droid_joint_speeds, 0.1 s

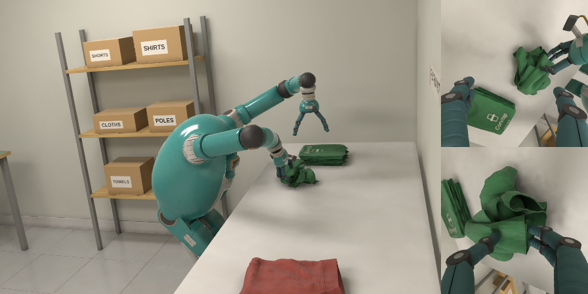R joints 128 58 -96 130 -105 40 34, 409 45 64, 16 55 -82, -22 -79 -57, 46, tips 0 -33 146, 12 31 146, -12 31 147. L joints 136 60 -75 90 -68 103 -92, 510 121 241, 1 1 -100, -91 -41 -1, 126, tips 0 75 146, 12 -74 147, -12 -74 146. Torso joints 361. Base. Camera 869 -2011 809, -34 90 -27, 94 33 -11

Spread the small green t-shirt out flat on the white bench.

[0.00, 0.00, 0.00, 0.00, 0.00, 0.00, 0.00, 0.63, 0.000, 0.000, 0.000, 0.000, 0.000, 0.000, 0.000, 0.000, 0.000, 0.00, 0.00, 0.00, 0.00, 0.00, 0.00, 0.00, 0.00, 0.000, 0.000, 0.000, 0.000, 0.000, 0.000, 0.000, 0.000, 0.000, 0.000, 0.000, 0.000, 0.00]
